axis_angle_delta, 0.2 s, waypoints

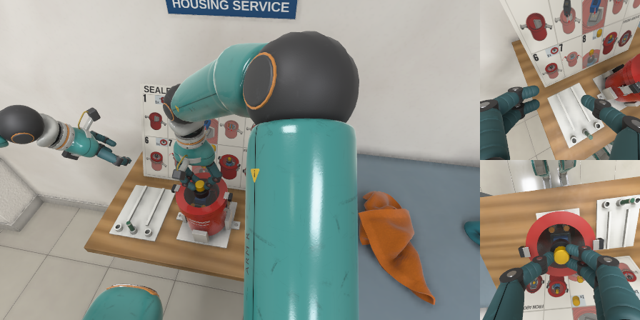R 464 -41 180, 1 1 -100, 14 99 1, 15, tips 0 -16 146, 12 17 147, -12 15 146. L 531 194 193, 49 -31 -82, -54 -84 -1, 60, tips 0 40 138, 12 -38 139, -12 -38 139. Base. Camera 77 -198 702, 67 10 -74, 12 -99 -3

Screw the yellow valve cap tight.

right position: 0.0 0.1 -0.1; rotation: 0.00 0.00 1.00 3.0; gripper: 1.7; thumb: 0.0 -0.2 0.0; index: 0.0 0.2 0.0; middle: 0.0 0.2 0.0
left position: 0.0 0.0 0.0; gripper: 6.0; thumb: 0.0 0.0 0.1; index: 0.0 0.0 0.0; middle: 0.0 0.0 0.0
base: 0.0 0.0 0.0
